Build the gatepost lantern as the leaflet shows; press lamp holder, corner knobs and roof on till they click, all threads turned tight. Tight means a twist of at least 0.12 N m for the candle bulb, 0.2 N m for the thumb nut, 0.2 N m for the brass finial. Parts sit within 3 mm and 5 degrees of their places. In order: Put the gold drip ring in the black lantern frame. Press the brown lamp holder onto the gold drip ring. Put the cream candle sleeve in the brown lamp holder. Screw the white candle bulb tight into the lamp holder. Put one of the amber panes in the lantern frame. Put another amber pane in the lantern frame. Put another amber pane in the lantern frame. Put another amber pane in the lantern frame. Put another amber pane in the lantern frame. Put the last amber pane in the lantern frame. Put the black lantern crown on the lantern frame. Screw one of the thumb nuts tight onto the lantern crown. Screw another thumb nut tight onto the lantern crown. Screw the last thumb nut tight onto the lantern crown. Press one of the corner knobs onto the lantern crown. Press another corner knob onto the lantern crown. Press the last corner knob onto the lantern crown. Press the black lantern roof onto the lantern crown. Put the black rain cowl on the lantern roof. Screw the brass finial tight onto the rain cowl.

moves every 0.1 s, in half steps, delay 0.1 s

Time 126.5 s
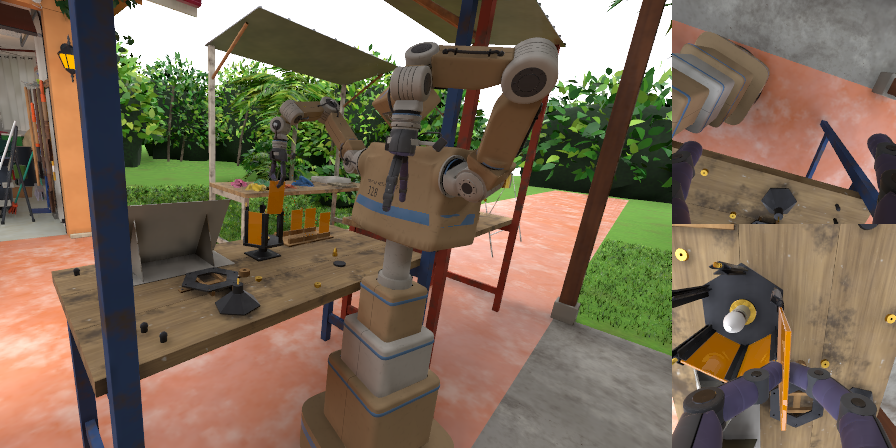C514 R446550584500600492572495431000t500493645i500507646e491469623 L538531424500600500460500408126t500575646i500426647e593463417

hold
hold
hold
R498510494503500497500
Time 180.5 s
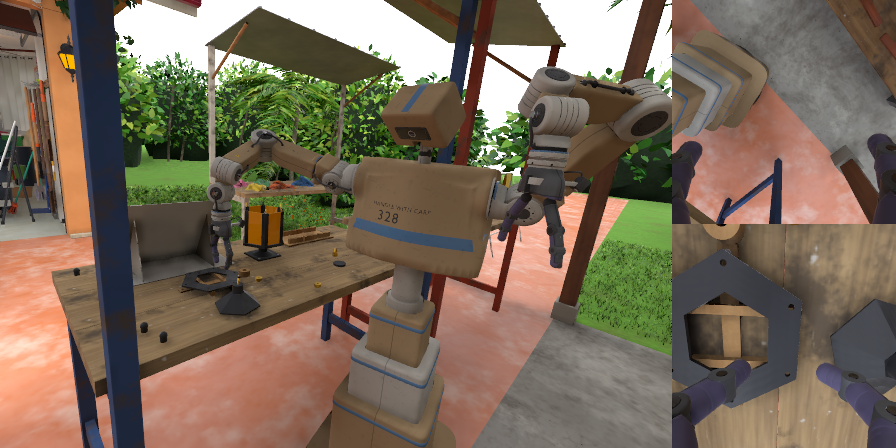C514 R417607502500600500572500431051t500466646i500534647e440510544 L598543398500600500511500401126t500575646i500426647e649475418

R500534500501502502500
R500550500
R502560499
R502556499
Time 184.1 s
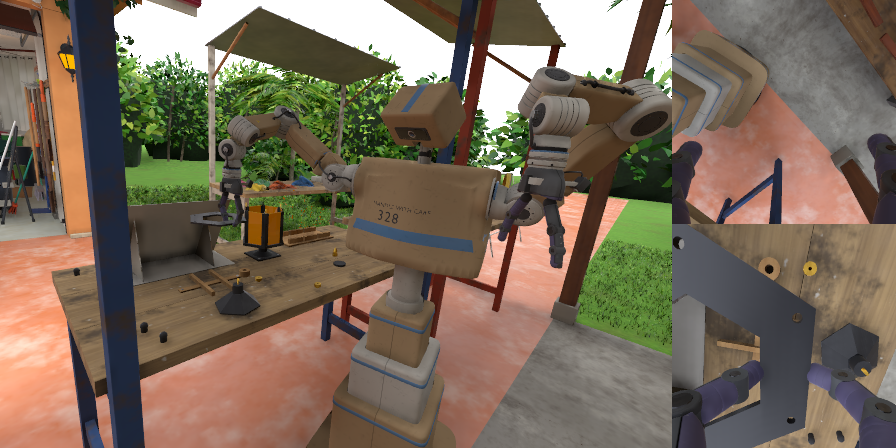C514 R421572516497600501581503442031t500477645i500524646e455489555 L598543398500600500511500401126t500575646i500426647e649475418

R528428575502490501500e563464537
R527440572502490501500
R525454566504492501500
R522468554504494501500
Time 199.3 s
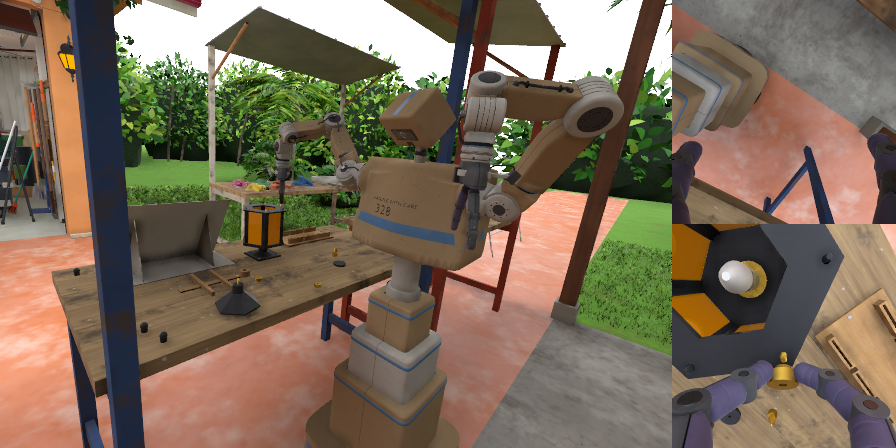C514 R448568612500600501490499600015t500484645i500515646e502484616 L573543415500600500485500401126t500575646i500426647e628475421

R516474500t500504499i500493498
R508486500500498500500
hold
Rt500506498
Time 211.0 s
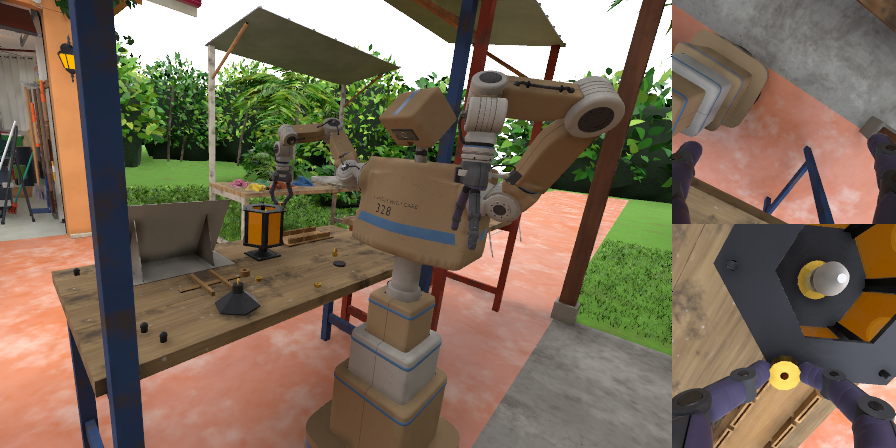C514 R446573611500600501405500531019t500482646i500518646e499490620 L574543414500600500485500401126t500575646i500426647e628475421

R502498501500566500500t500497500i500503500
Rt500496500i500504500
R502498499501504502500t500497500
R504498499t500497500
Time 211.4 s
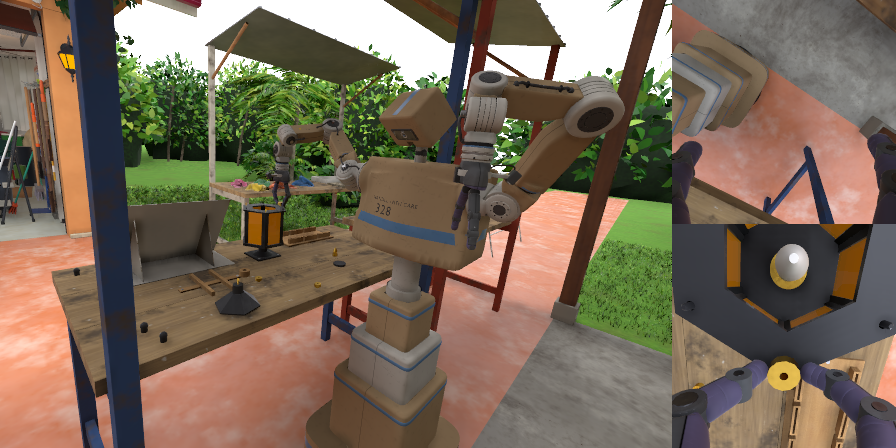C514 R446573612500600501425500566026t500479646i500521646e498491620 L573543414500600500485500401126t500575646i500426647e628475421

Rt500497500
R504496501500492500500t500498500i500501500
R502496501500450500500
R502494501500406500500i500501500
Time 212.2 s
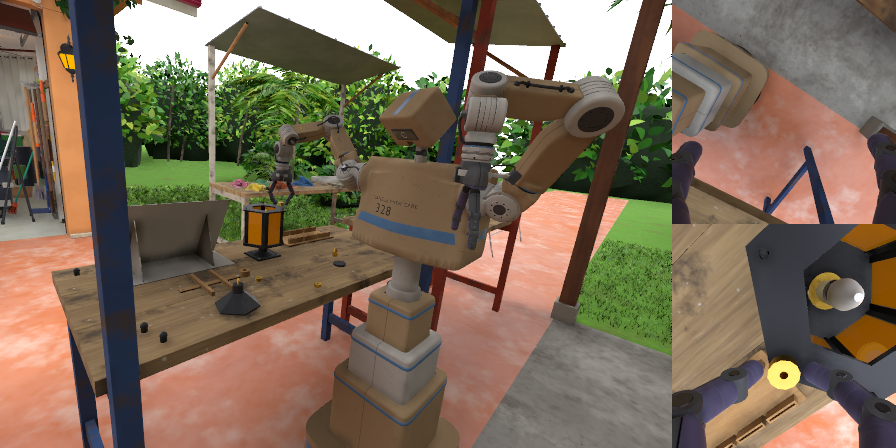C514 R446573611499600500402499481031t500476646i500524646e499487618 L574543414500600500485500401126t500575646i500426647e628475421

R502496501500380500500
R502496501500378500500e496500501
R504496499500382500500
R502496499500378500500e496504501
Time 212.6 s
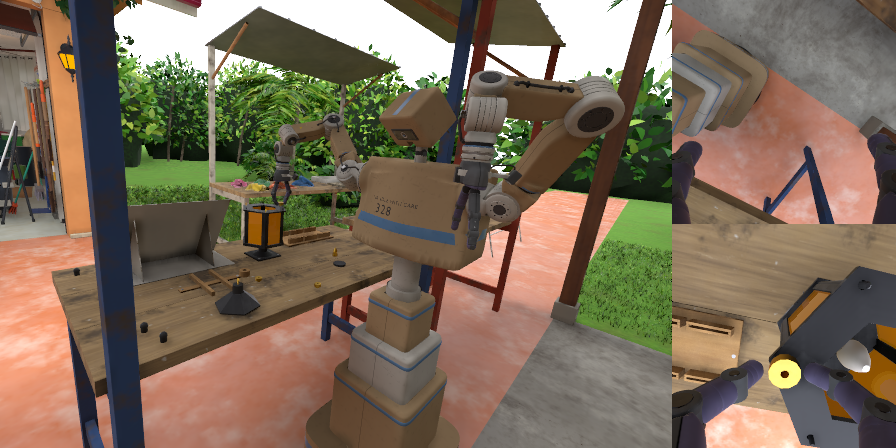C514 R446573612499600499453499412031t500476646i500524646e500486617 L573543414500600500485500401126t500575646i500426647e628475421

R502496499502378499500
R502498499502380499500e496502499
R504498501502382499500e496502501
R502496501500380500500e499504502
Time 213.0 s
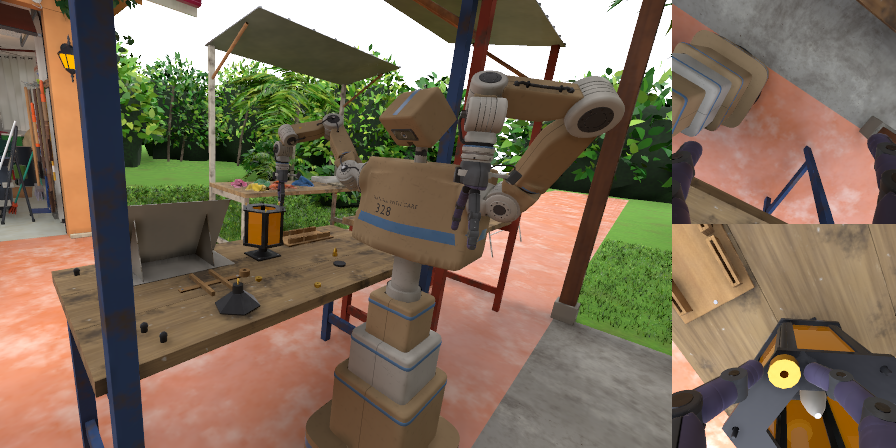C514 R446573612500600500540500409031t500476646i500524646e499486617 L573543414500600500485500401126t500575646i500426647e628475421

R502496499500382500500e498502501
R502498499500382500500
R504498499500380500500e498500501
R504496499500382500500
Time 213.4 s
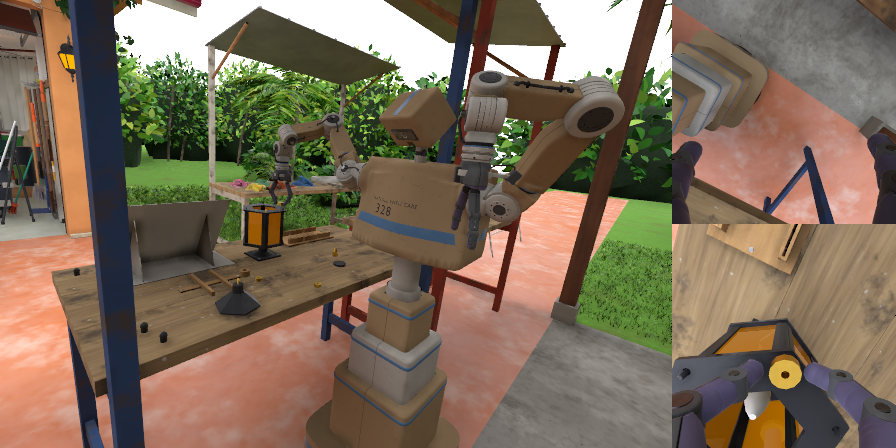C514 R446573612500600500599500484031t500476646i500524646e499486617 L573543414500600500485500401126t500575646i500426647e628475421

R502496499501380502500e499504502
R504496499501378502500
R504498499500380500500e499502502
R504496501500382500500
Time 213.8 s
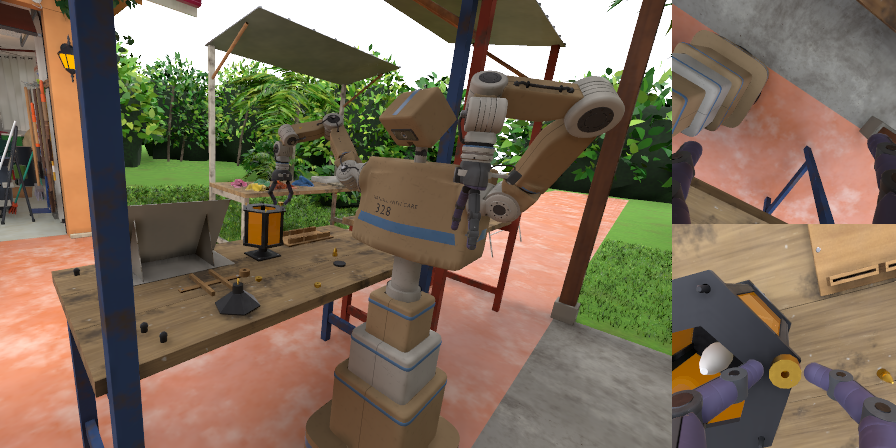C514 R446573611500600500581500559031t500476646i500524646e499486617 L573543414500600500485500401126t500575646i500426647e628475421

R502496499500382500500e499506504
R504498499500380500500t500505500i500496500
R502498499500380500500
R504496501500390500500t500505500i500496500e499488490
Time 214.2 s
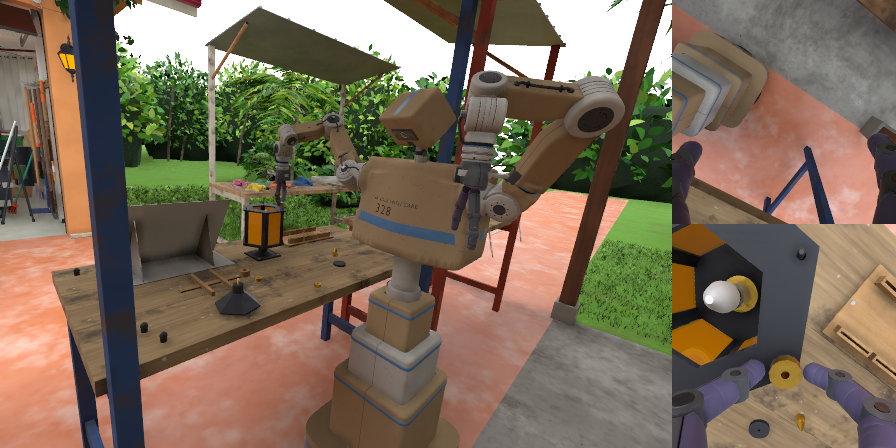C514 R446573611500600500506500600027t500478646i500522646e499486617 L573543414500600500485500401126t500575646i500426647e628475421

R504496501500428500500t500501500i500499500
R502496501500474500500t500504499i500495499
Rt500508497i500488496
Rt500513495i500481493
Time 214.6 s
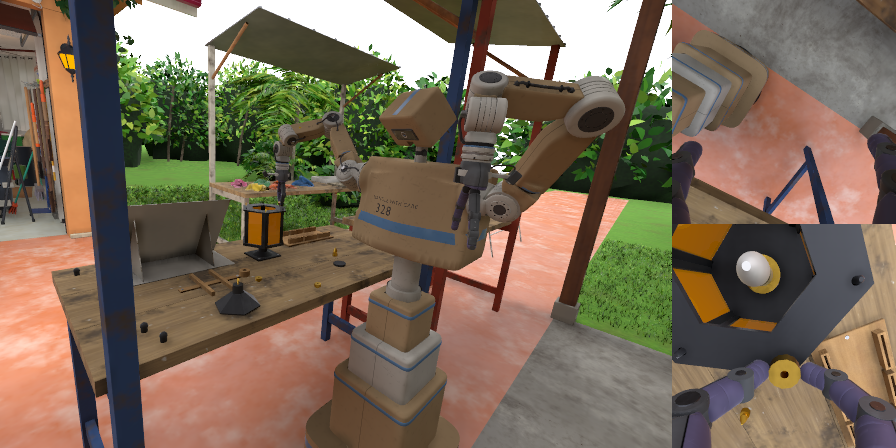C514 R446573611500600500464500593022t500481646i500519646e499484615 L574543414500600500485500401126t500575646i500426647e628475421

R504498499501510502500
R504498499501550502500t500513495
R502496499500594500500
R502496499500616500500
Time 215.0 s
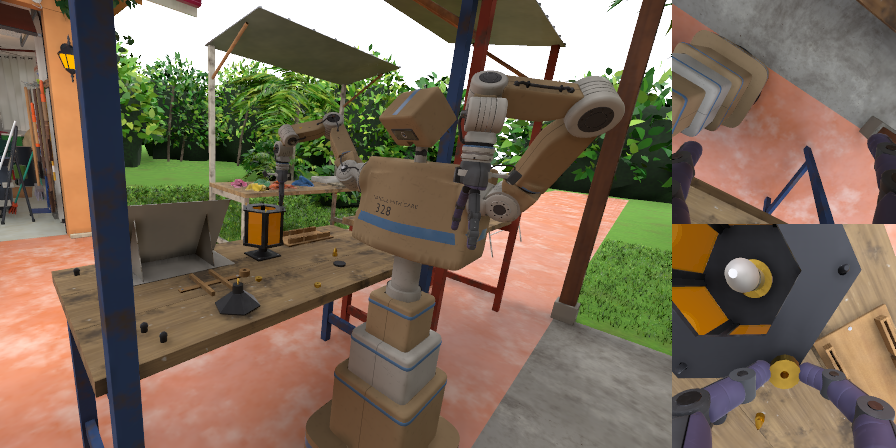C514 R446573611500600500488500599019t500482645i500518646e499485616 L574543414500600500485500401126t500575646i500426647e628475421

R502498499500620500500
R502498499500618500500
R502498501501618502500
R502498499501618502500e501506504
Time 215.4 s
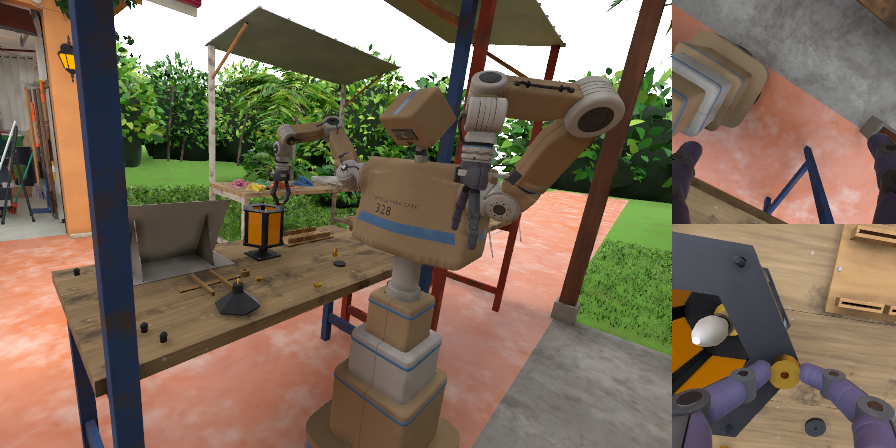C514 R446573612500600500569500572019t500483645i500518646e498488619 L573543414500600500485500401126t500575646i500426647e628475421

R502498499500620500500
R502498501500620500500e497496497
R502498501500620500500
R504498499500622500500e501496498
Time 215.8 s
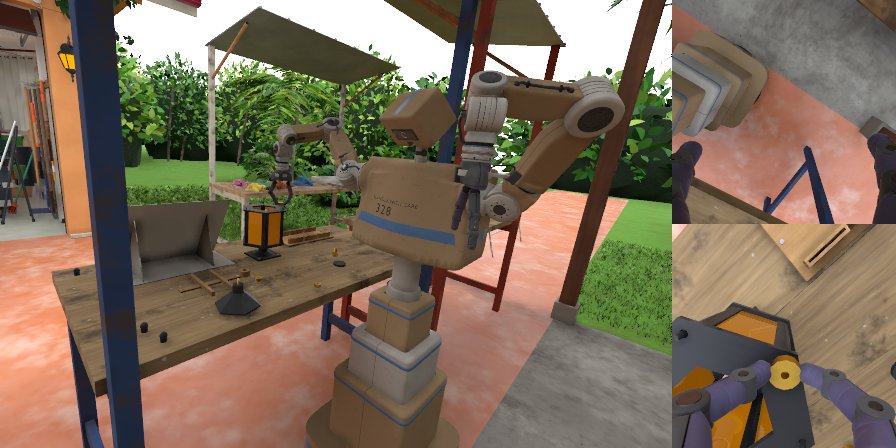C514 R446573612500600500600500492019t500483645i500518646e498489619 L573543414500600500485500401126t500575646i500426647e628475421

R504498499501620502500
R504498501501620502500e501504504
R504498501498618501500e499498498
R504498499498618501500
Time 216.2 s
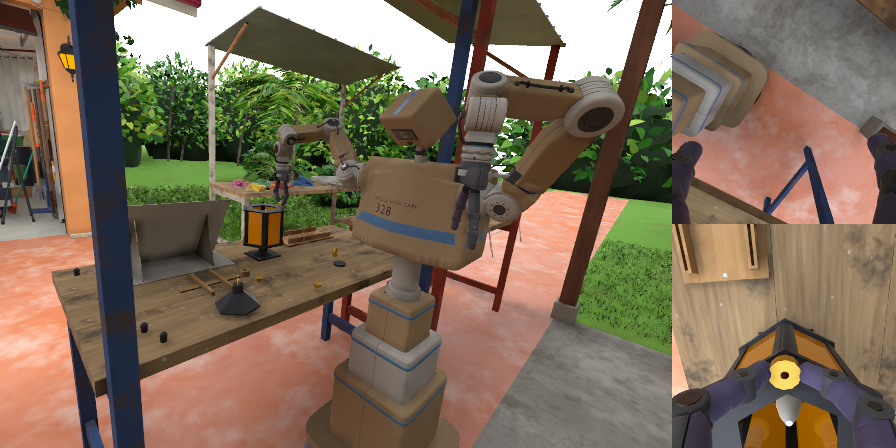C514 R446573612500600500556500417018t500483645i500518646e499490620 L573543414500600500485500401126t500575646i500426647e628475421

R502498499500620500500e498498499
R502498499500618500500
R504498499500618500500e499498498
R502498499500620500500e501496498
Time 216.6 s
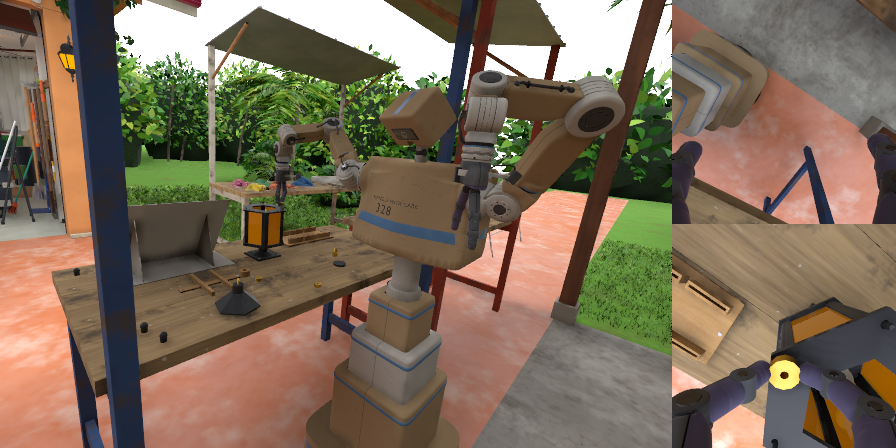C514 R446573612500600500471500404018t500482645i500518646e498490620 L574543414500600500485500401126t500575646i500426647e628475421

R504498499500618500500
R504498499501622502500e500500500
R502498501501618502500
R502498499498618501500e499498498
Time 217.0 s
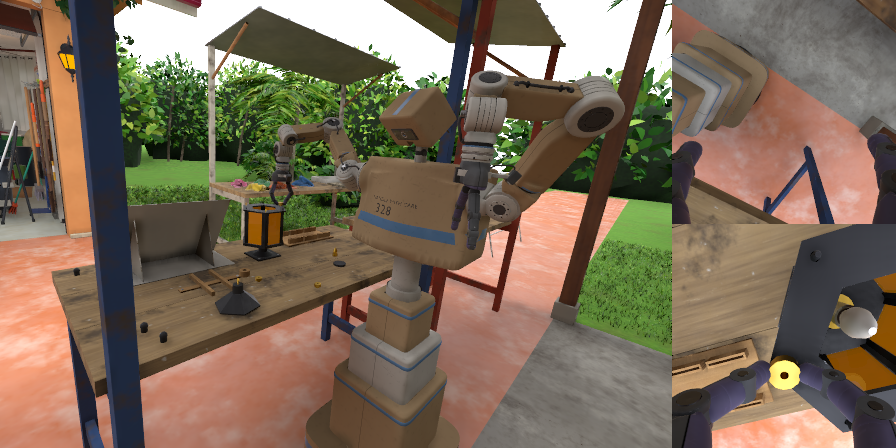C514 R446573612500600501407500463018t500483645i500518646e499489620 L573543414500600500485500401126t500575646i500426647e628475421

R502498499498620501500t500509497i500487495
R504496499500620500500t500503499i500495499e499506504
R502496499500612500500t500499500i500501500
R502496499500570500500t500497500i500503500
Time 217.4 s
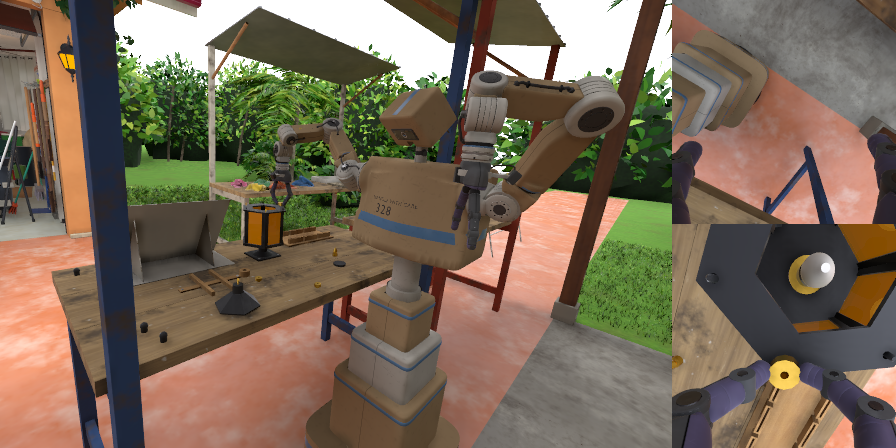C514 R446573611500600500412500548020t500482646i500519646e498490620 L573543414500600500485500401126t500575646i500426647e628475421

Rt500496500i500504500
R504496501501504502500
Rt500497500
Ri500502500
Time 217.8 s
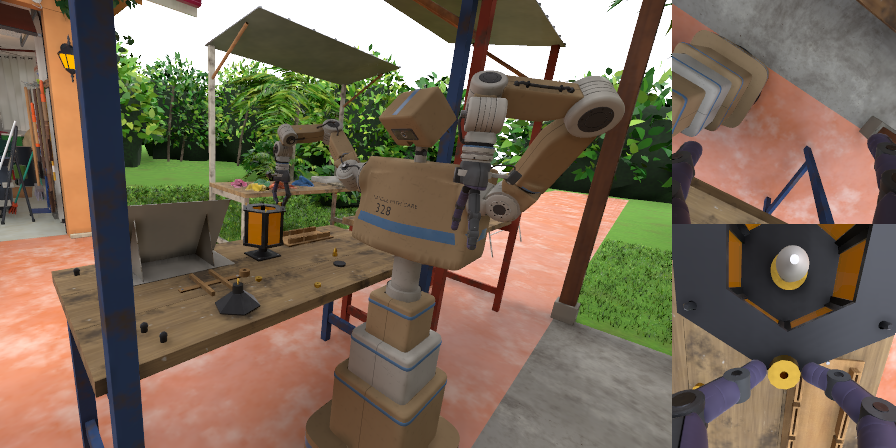C514 R446573611500600500424500565028t500478646i500522646e498491621 L573543414500600500485500401126t500575646i500426647e628475421

R504498499500490500500
R504498499500450500500t500499500
R502496501500406500500
R502496501500386500500
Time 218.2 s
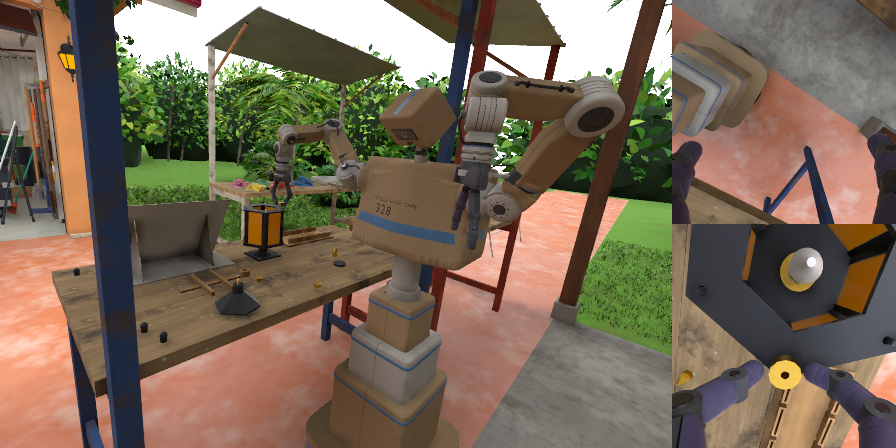C514 R446573611500600500410500544031t500476646i500524646e499491621 L573543414500600500485500401126t500575646i500426647e628475421

R502496501500380500500
R504496499500380500500
R504498501500382500500
R502498501500380500500e500494494
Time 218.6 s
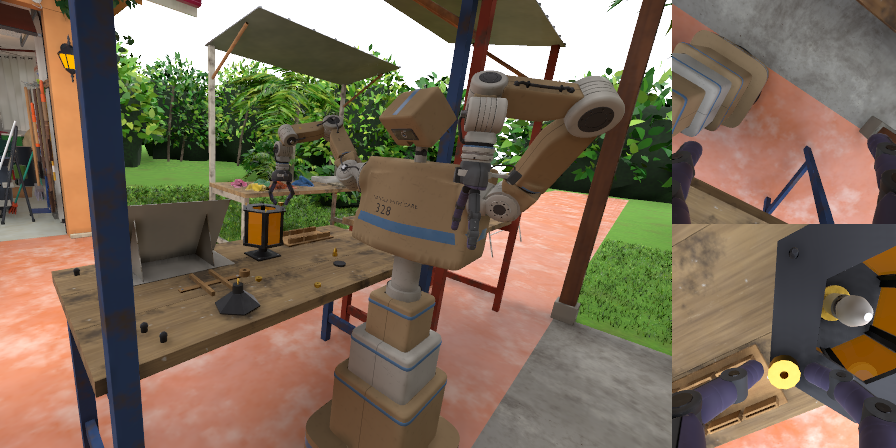C514 R446573611500600500409500458031t500476646i500524646e499487618 L573543414500600500485500401126t500575646i500426647e628475421

R502496499500382500500
R502496499500382500500e499502502
R502496501500378500500
R502498499500380500500e499504502
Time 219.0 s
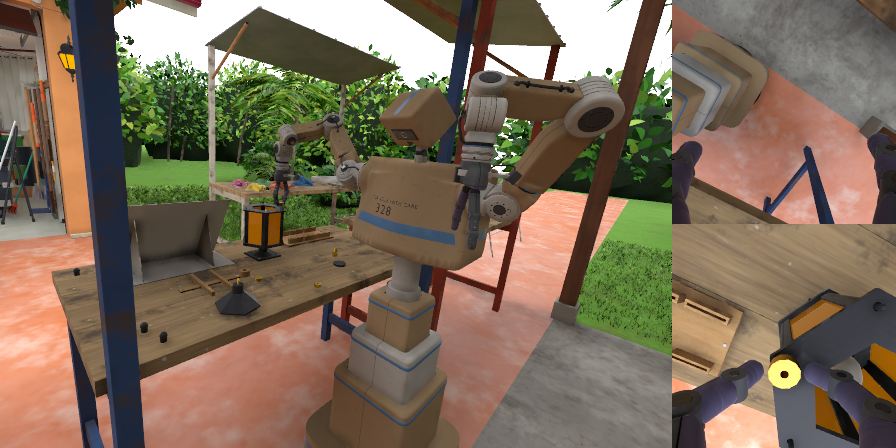C514 R446573612500600500475500403031t500476646i500524646e499486617 L573543414500600500485500401126t500575646i500426647e628475421

R504498499500380500500
R502496499500380500500e501502502
R502496501501382502500
R502498499501380502500e500500500
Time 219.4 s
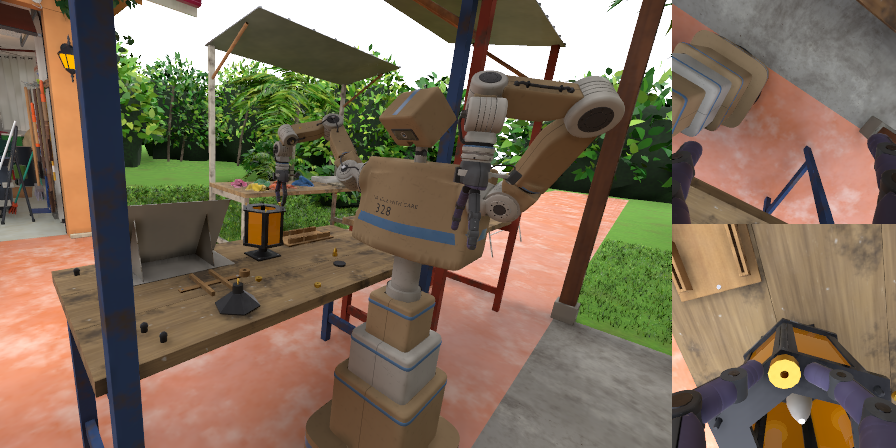C514 R446573612500600500560500420031t500476646i500524646e499486617 L573543414500600500485500401126t500575646i500426647e628475421

R504496499500382500500e496504501
R504496499500380500500
R502496499500382500500e498502501
R502496499502382499500
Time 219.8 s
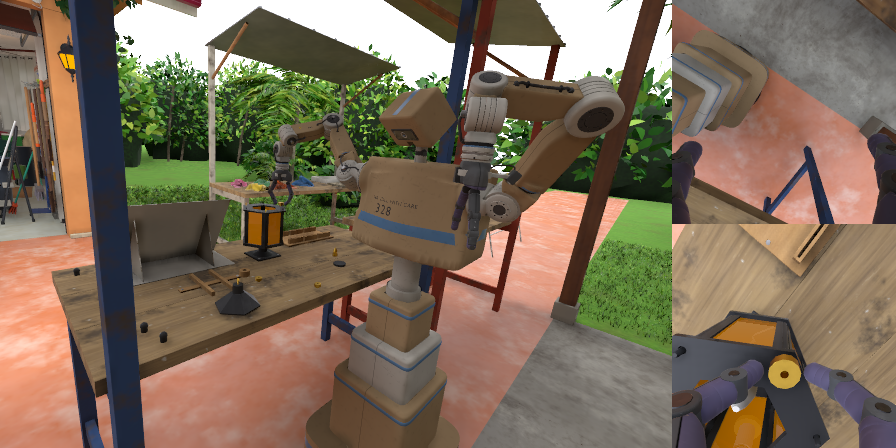C514 R446573612500600500600500496031t500476646i500524646e499486617 L573543414500600500485500401126t500575646i500426647e628475421

R502498499501380502500e499502502
R504498499500380500500e501502502
R504496499500380500500e499506504
R504496501500380500500
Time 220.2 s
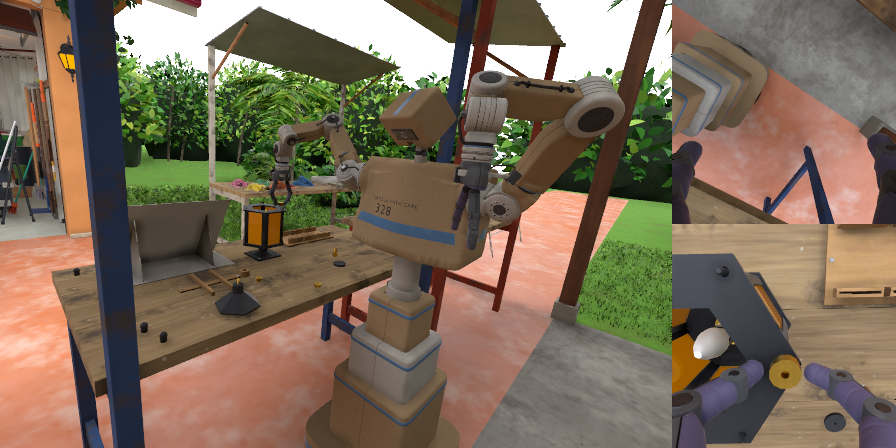C514 R446573611500600500566500575031t500476646i500524646e499486617 L574543414500600500485500401126t500575646i500426647e628475421

R504498501500380500500t500504500i500496500
R504498501500382500500e499486488
R504496499500388500500t500504500
R502496501500428500500t500504500i500496500
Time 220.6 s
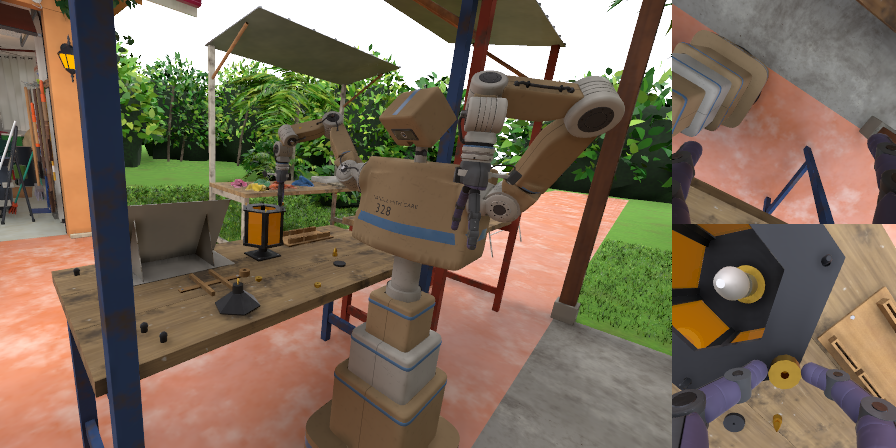C514 R446573611500600500484500599025t500479646i500521646e499484615 L573543414500600500485500401126t500575646i500426647e628475421

Rt500502499i500496499
Rt500506498i500490497
Rt500511496i500483494
R504496499500508500500t500512496i500483494
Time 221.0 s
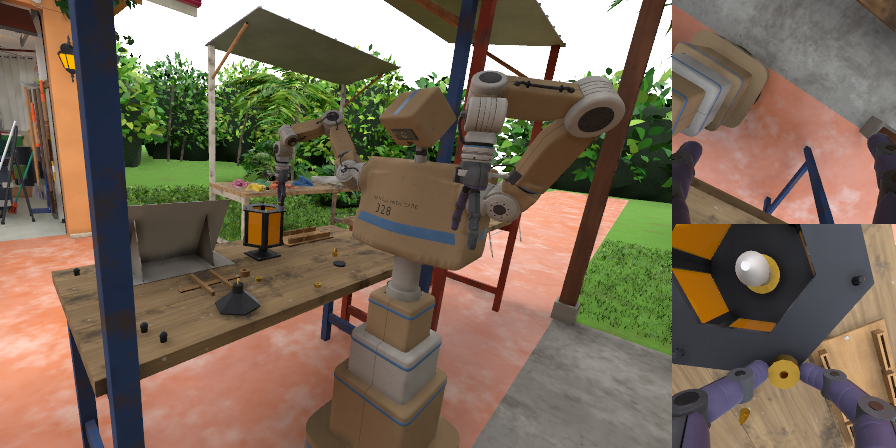C514 R446573612500600500464500593021t500481645i500518646e499483614 L573543414500600500485500401126t500575646i500426647e628475421

R504496499501548502500t500513495i500483493
R502498499501592502500
R502498499498614501500
R502496499498620501500t500512496
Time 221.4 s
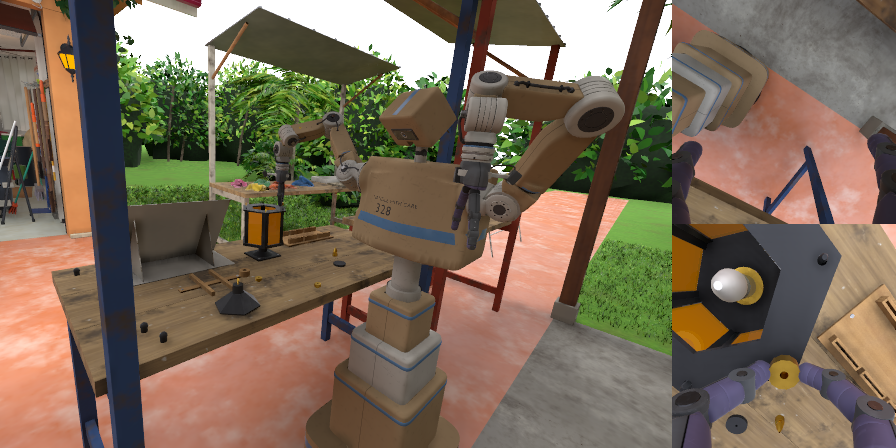C514 R446573612500600500509500600019t500482645i500518646e499484616 L574543414500600500485500401126t500575646i500426647e628475421

R502498499500618500500
R502498499500618500500
R502498499500620500500
R502498501500618500500e497508503
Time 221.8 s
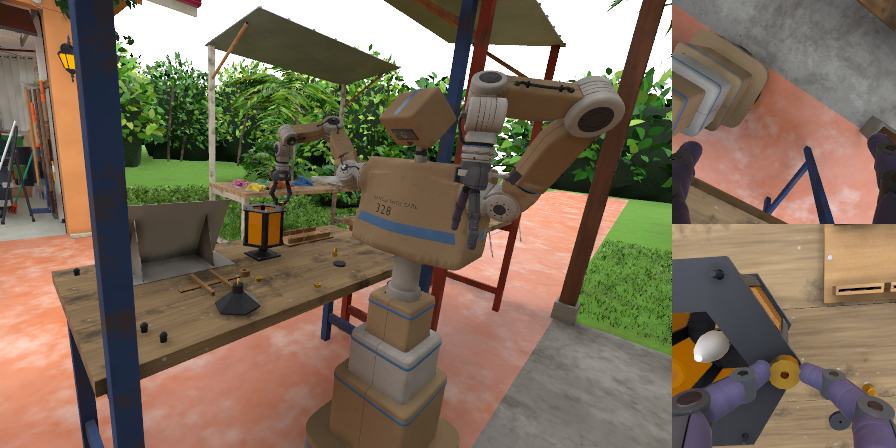C514 R446573612500600500583500556019t500483645i500518646e499488619 L573543414500600500485500401126t500575646i500426647e628475421

R502498501500618500500
R502498499500618500500e498498499
R502498499500620500500
R504498501500620500500e498502501
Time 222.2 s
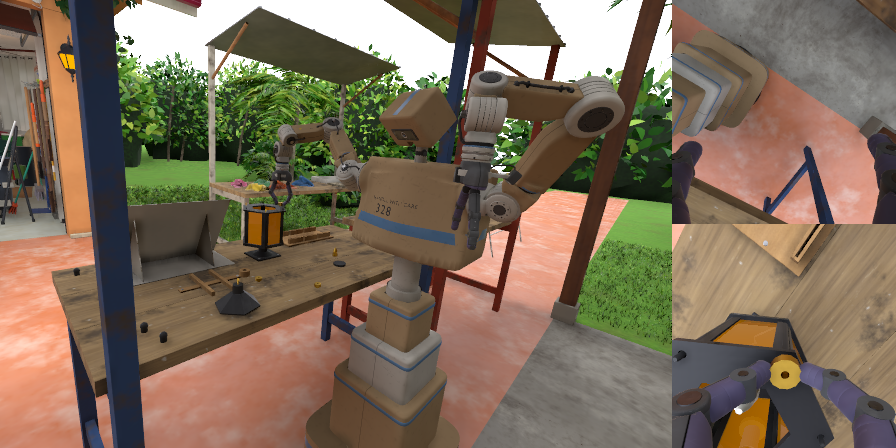C514 R446573612500600500596500471019t500483645i500518646e499490620 L573543414500600500485500401126t500575646i500426647e628475421

R504498501500620500500e499498498
R504498501500618500500
R504498499500618500500e499498498
R502498499500618500500
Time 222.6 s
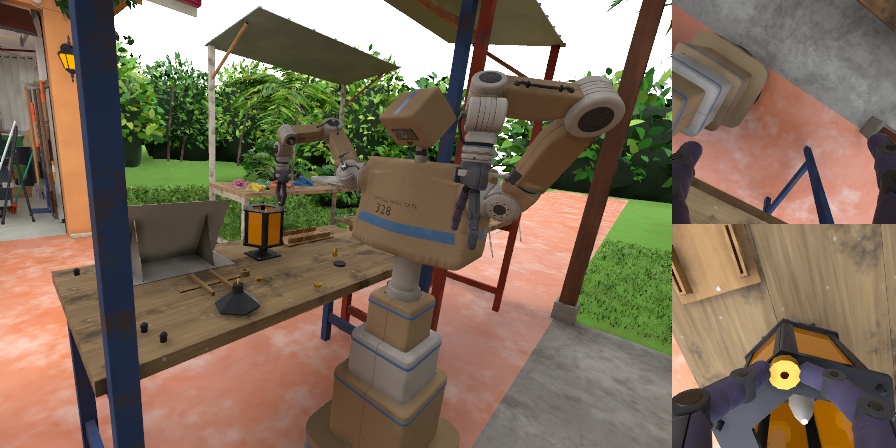C514 R446573612500600500538500407019t500483645i500518646e499490620 L573543414500600500485500401126t500575646i500426647e628475421

R504498499500620500500e498500499
R504498499498620501500e502498499
R504498501500618500500
R502498501500620500500e499498498
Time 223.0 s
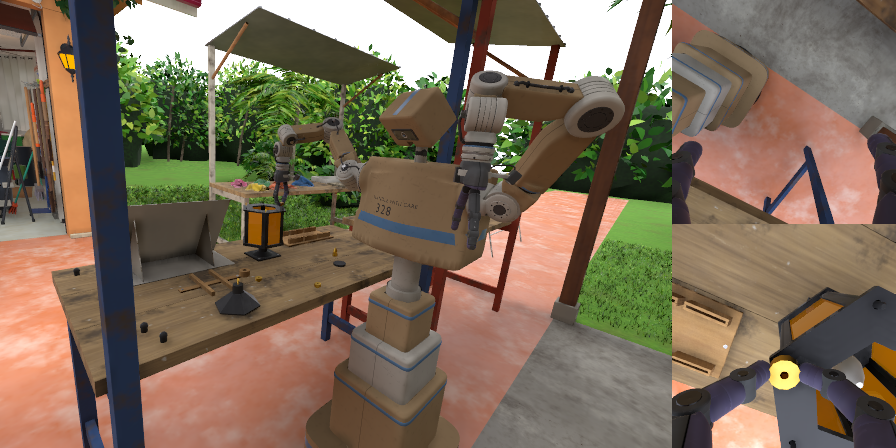C514 R446573612500600500452500412019t500483645i500518646e499489620 L573543414500600500485500401126t500575646i500426647e628475421

R502498499501620502500
R504498499501620502500e501496498
R502498499498618501500
R502496499498620501500t500509497i500487496
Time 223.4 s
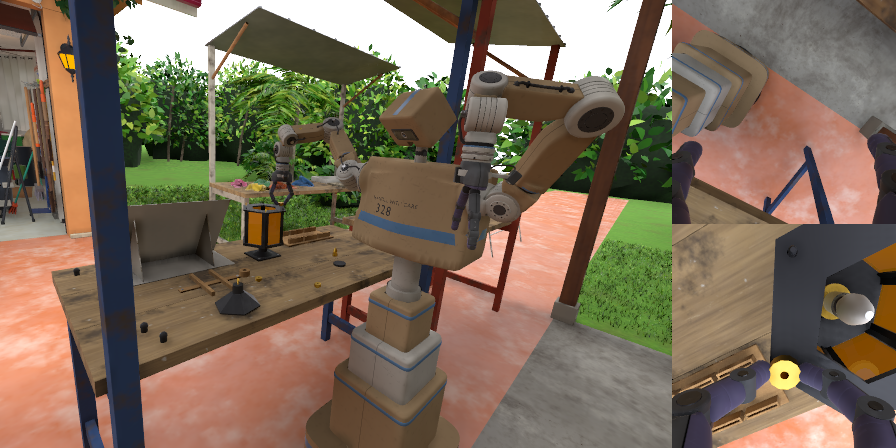C514 R446573612500600500400500492019t500483645i500518646e499490620 L574543414500600500485500401126t500575646i500426647e628475421

R502496499500620500500t500503499i500495499e500500500
R504496499500612500500t500499500i500501500
R504496499500572500500t500497500i500503500
R502496501501524502500t500496500i500504500
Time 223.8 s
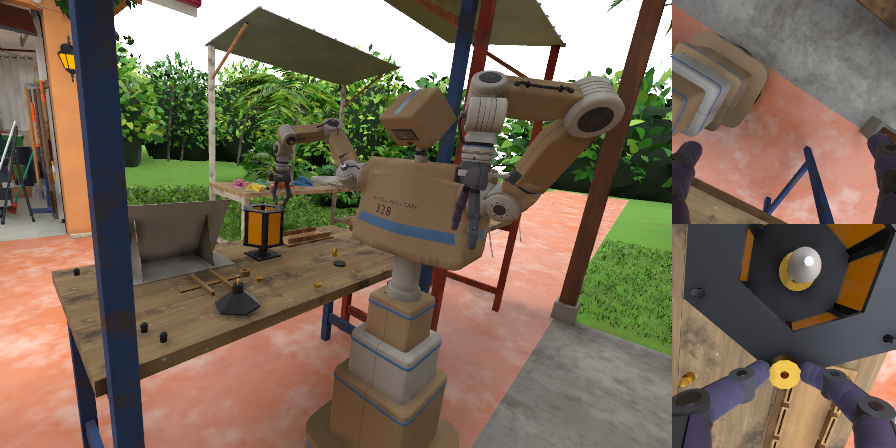C514 R446573611500600500420500559022t500481646i500519646e498490620 L573543414500600500485500401126t500575646i500426647e628475421

hold
R504498499500500500500t500497500
R504498499
R502496499500492500500t500498500i500501500
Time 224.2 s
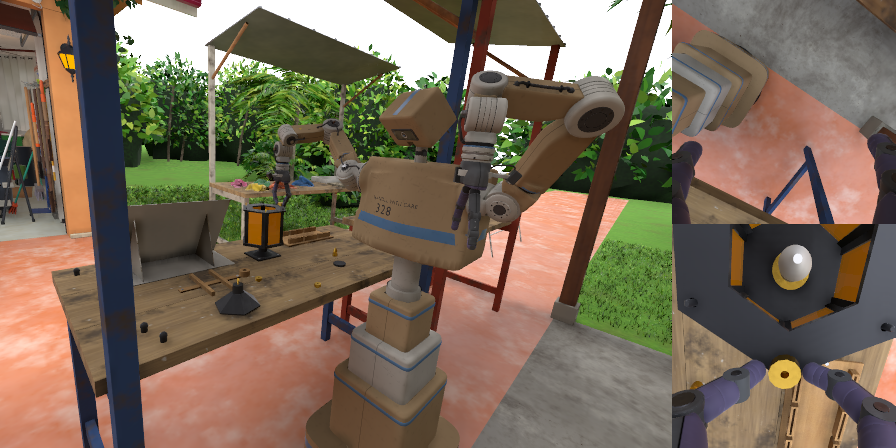C514 R446573611500600500423500563029t500477646i500523646e499491620 L574543414500600500485500401126t500575646i500426647e628475421

R502496501500450500500i500501500e501486489
R504496501500406500500
R504496501500384500500
R502498499500380500500i500501500
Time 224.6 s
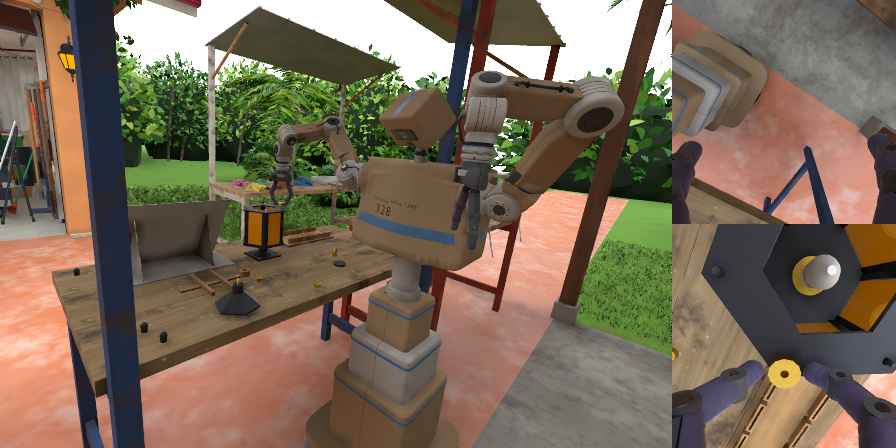C514 R446573611500600500402500521031t500475646i500523646e499489619 L573543414500600500485500401126t500575646i500426647e628476421

R502498501500382500500e499492496
R502496501500380500500
R502496501500382500500e500498500
R504498499500382500500e501504502
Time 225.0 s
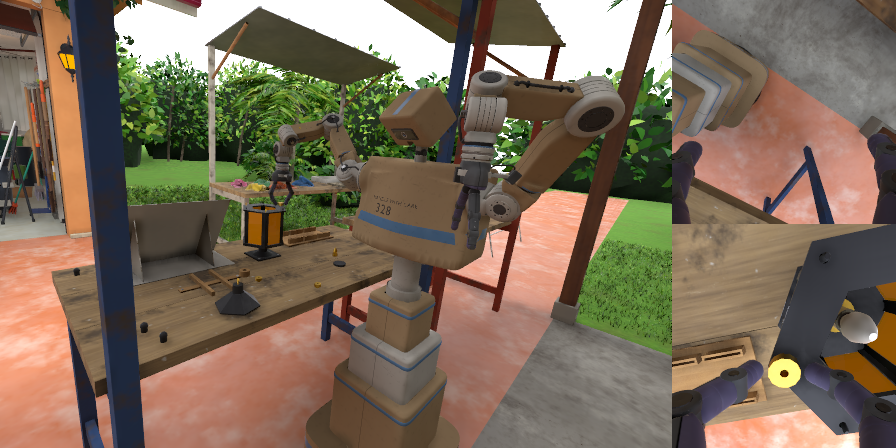C514 R446573612500600500422500437032t500475646i500524646e499486617 L573543414500600500485500401126t500575646i500426647e628475421

R502498499500382500500
R502496499500378500500e498502501
R502496499500380500500
R502496499500378500500e499504502
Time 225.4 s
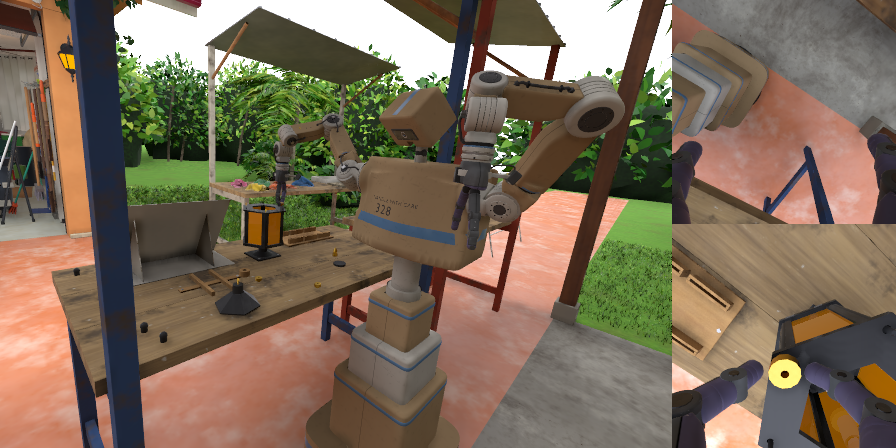C514 R446573612500600500499500400032t500475646i500524646e499486617 L573543414500600500485500401126t500575646i500426647e628475421

R504496499500380500500
R502498499500380500500e499504502
R502498501500380500500
R502496499500380500500e498502501
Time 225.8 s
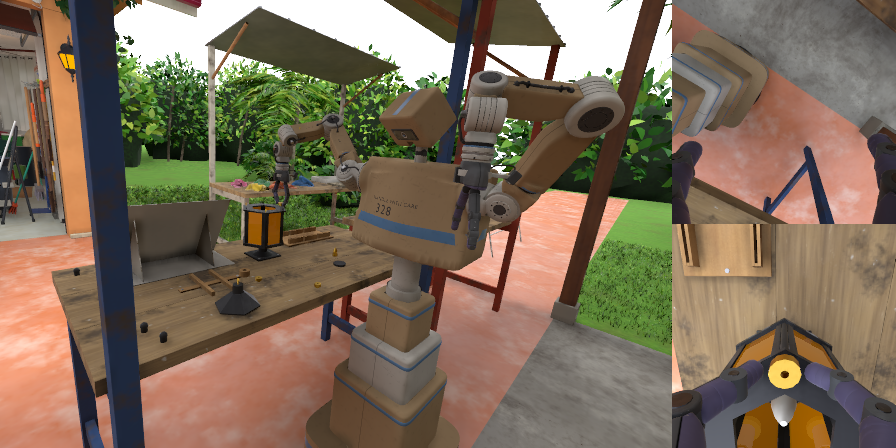C514 R446573612500600500578500437032t500475646i500524646e499486617 L574543414500600500485500401126t500575646i500426647e628475421

R504496499501382502500e501502502
R504496499501380502500e500500500
R504496501500380500500e498500501
R504498499500382500500
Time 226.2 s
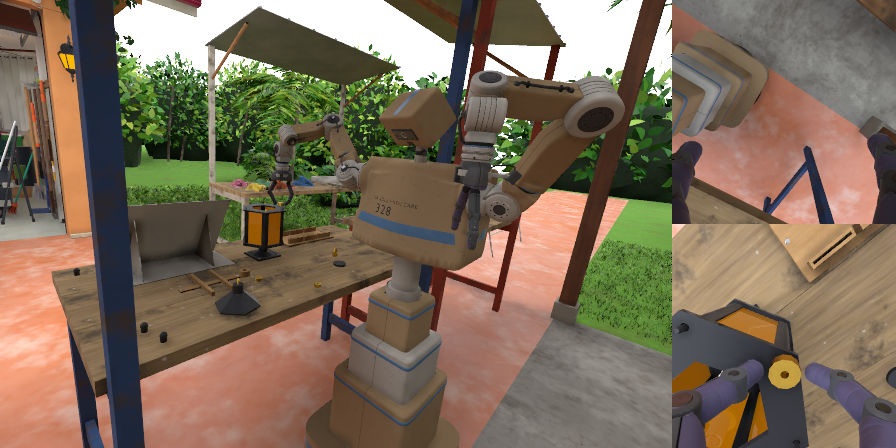C514 R446573612500600500598500520032t500475646i500524646e499486617 L574543414500600500485500401126t500575646i500426647e628475421

R502498499500380500500e498502501
R502496499500382500500
R504496499500382500500e501502502
R504496501501380502500t500504500i500496500
